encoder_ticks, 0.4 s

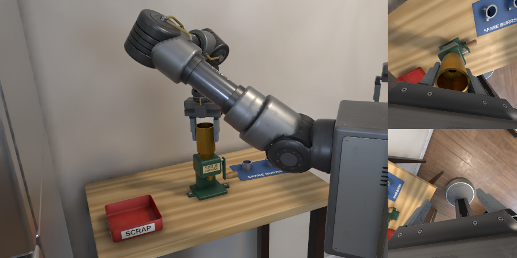R joints 152 -10 -132 93 -28 58 -157, 456 29 1114, 0 0 -100, 0 -100 0, 110. L joints 17 128 -17 124 -70 31 125, 278 555 1032, 0 0 -100, 11 -99 0, 58. Torso joints 646. Camera -648 154 1436, 85 40 -35, 41 -91 -6
3775,1933,546,3101,1731,2707,262,110,2236,3505,1856,3457,1246,2405,3466,58,646

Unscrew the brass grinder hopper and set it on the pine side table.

3775,1932,546,3101,1731,2707,262,110,2228,3521,1840,3457,1274,2407,3955,73,646
